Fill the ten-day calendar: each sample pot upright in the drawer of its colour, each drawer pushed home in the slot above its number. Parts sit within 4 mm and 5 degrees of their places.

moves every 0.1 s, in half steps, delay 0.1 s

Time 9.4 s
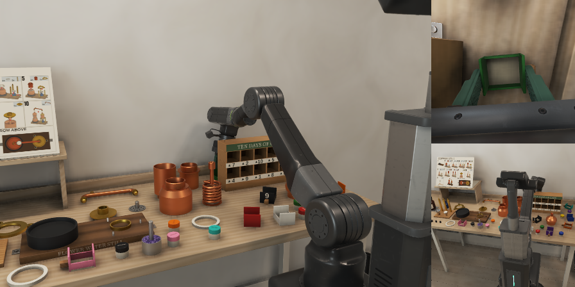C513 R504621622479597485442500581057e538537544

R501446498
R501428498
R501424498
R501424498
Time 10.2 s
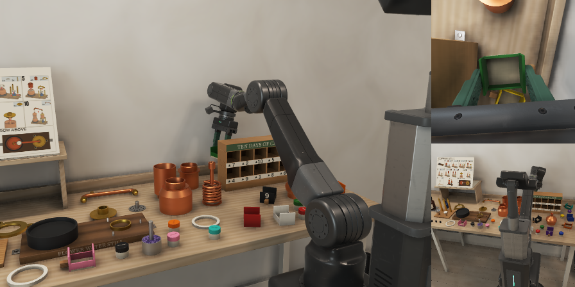C513 R504595622479597486442500581057e540532540

R501490498
hold
hold
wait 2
B500498500
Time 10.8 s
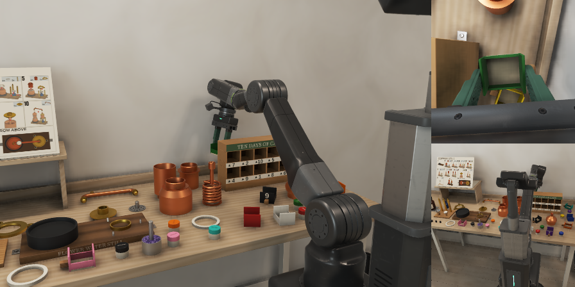C513 R504593622479597485442500581057e540532540

B500493500
B500485500
B500476500
B500467500
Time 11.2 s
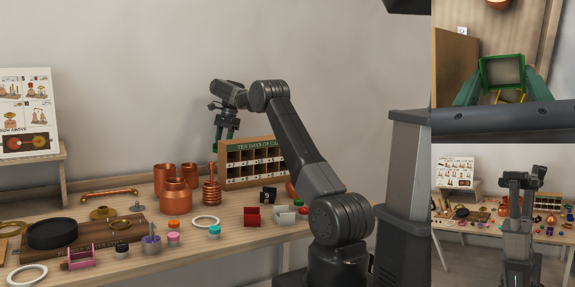C513 R509593624479597485442500581057e545532543

B500460501
B499453501
B499447500
B500442500
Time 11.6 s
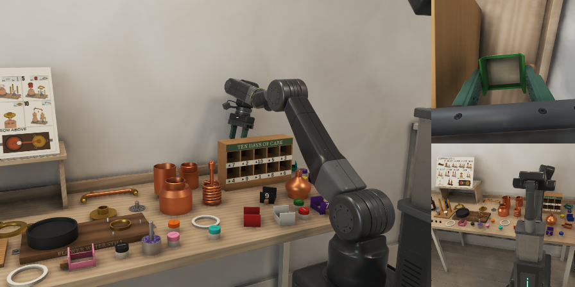C513 R524593631479597485442500581057e557532548

B500438501
B500434501
B500431500
B500428500
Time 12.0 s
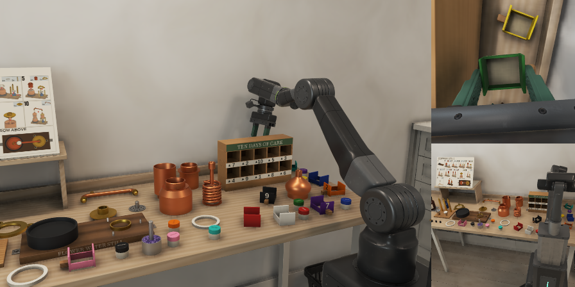C513 R548593642479597485441500581057e581532559

B500427501
B500428501
B500430501
B500431500
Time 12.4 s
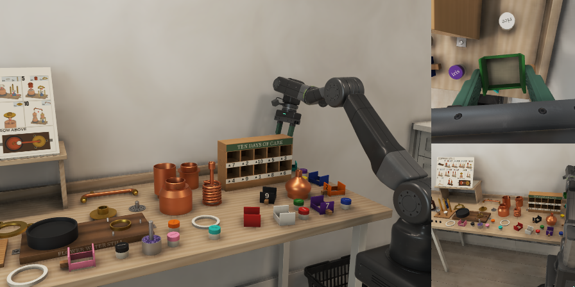C513 R576593655479597485441500581057e609532572

B499434500
B499438500
B500443501
B500448501
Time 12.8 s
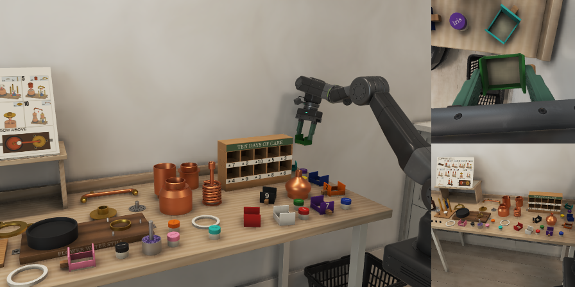C513 R601593666479597485441500581057e635532583

R498500499 B500455500
B500462500
B500470500
B500477501
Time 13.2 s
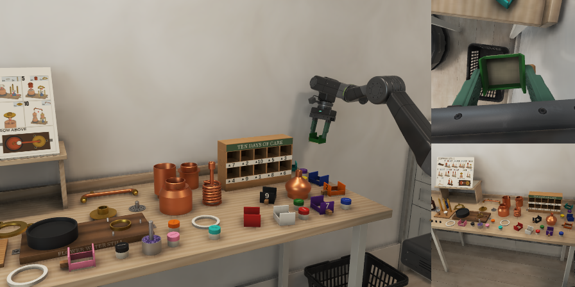C513 R618593674479597485441500581057e653532592

B500485500
hold
hold
hold
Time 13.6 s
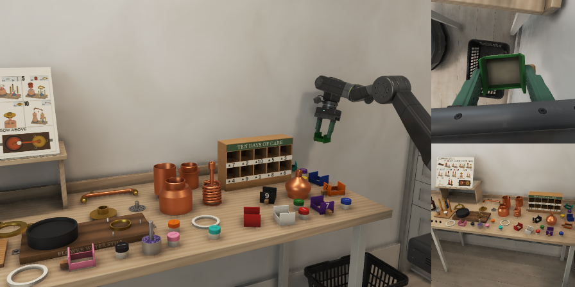C513 R623593676479597485441500581057e659532595

hold
hold
R497490465500510500500
R489480429500520500500
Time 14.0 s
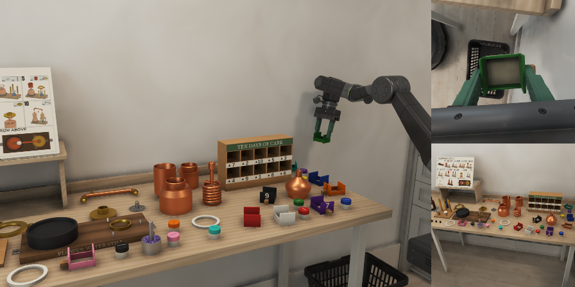C513 R622594676479597485442500581057e659532595

R485468399502532501500
R480470389500540500500
R475472385500546500500
R470474385498550499500
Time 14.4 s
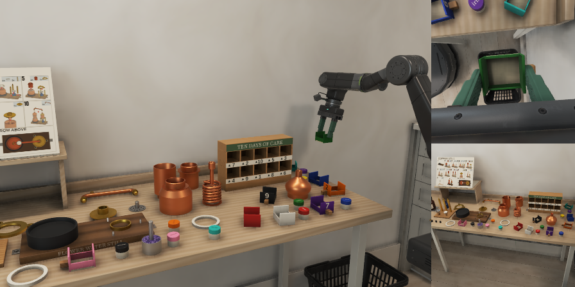C513 R618588654476597491464499593057e663514576

R466476387498554499500
R461478388500558500500
R457482391500562500500
R451484392500564500500
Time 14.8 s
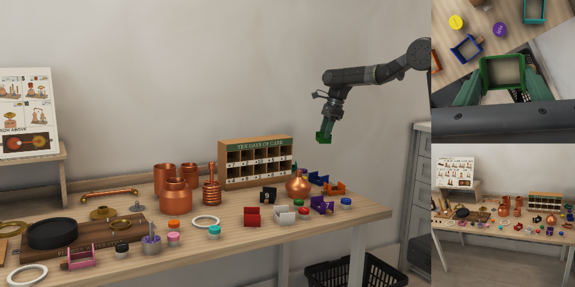C513 R611584630475597502505499600057e667501554

R446488396498566499500
R441490397499570502500
R436492401499572502500
R432494403499572502500
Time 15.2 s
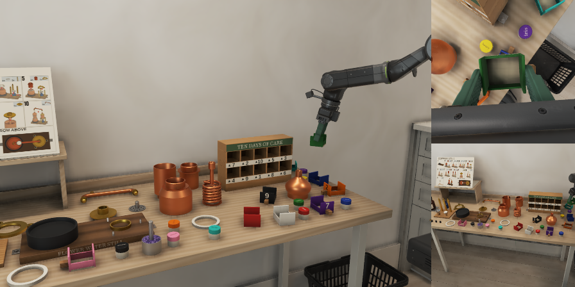C513 R599581608478597514552499585057e671495537

R429500408499572502500
R425504410499572502500
R423508414497572501500
R419512416499572502500
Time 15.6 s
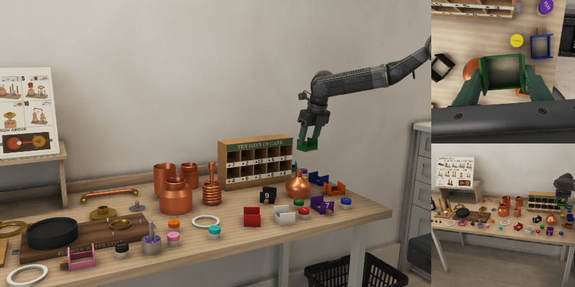C513 R583582588488597523588500548057e666495530

R416520421500570500500
R412526426499568502500
R411534432499566502500
R411540439499564502500
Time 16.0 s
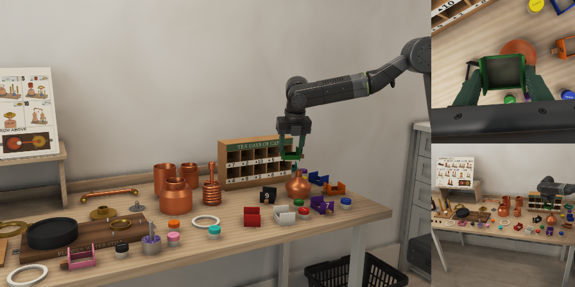C513 R562587570502597526600500493057e644504526

R409550450499562502500
R408556459499558502500
R407562463500554500500
R408564466502550501500
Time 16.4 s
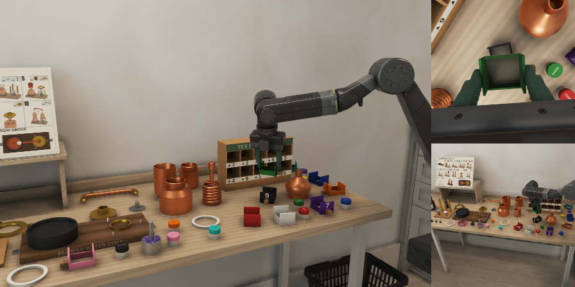C513 R544597561512597522590499456057e626515524

R410568470501544503500
R419566473499536502500
R445562481499524502500
R474552492499512502500
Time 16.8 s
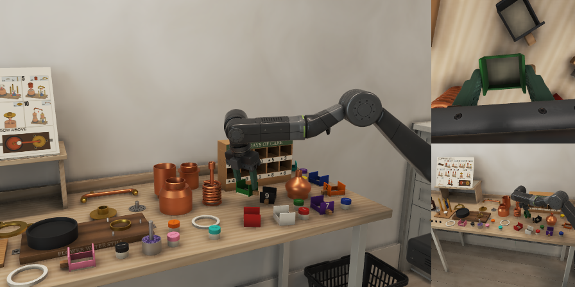C513 R526612555518597518572499431057e606538523

R494528498
R500508500502502501500
R503498499502500501500
hold
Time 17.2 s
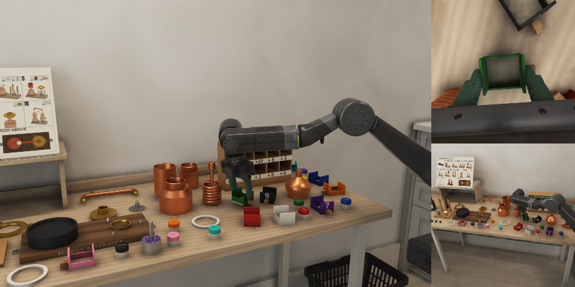C513 R524618554518597518570500428057e601545523

hold
hold
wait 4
R504508501
R504518501500500500514
